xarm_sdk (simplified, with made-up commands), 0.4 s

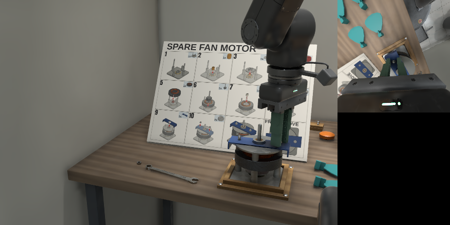R 305 214 101, 0 0 -100, -92 40 0, 18. Base. Camera -423 157 383, 88 37 -30, 38 -92 -2
arm.set_servo_cartesian([305.2, 214.1, 101.3, 179.8, 0.1, -113.7])
arm.set_gripper_position(137)
base.move(0.0, 0.0, 0.0)

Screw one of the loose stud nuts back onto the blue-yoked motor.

arm.set_servo_cartesian([305.0, 214.1, 100.9, 179.8, 0.1, -94.9])
